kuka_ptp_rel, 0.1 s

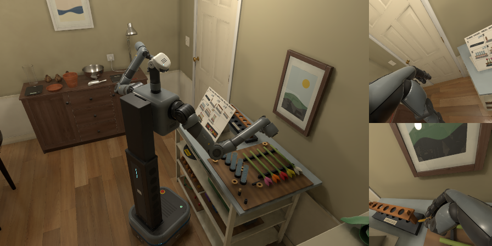R joints 7 41 35 92 70 -83 27, 534 -520 205, 22 72 -65, 90 -42 -16, 4, tips 17 37 123, 24 55 124, 6 59 124, -14 43 56. L joints 7 66 43 127 77 -110 22, 417 442 426, 0 0 -100, -100 0 0, 96, tips 17 13 122, 29 -106 123, 6 -107 125, -18 -107 121. Torso joints 734. Base. Camera -825 -1040 1186, 61 56 -56, 68 -74 0

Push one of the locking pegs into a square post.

R: PTP_REL {A1 1.85, A2 -1.76, A3 -1.58, A4 -1.21, A5 -1.20, A6 1.95, A7 3.39}
R: GRIP(0.0)
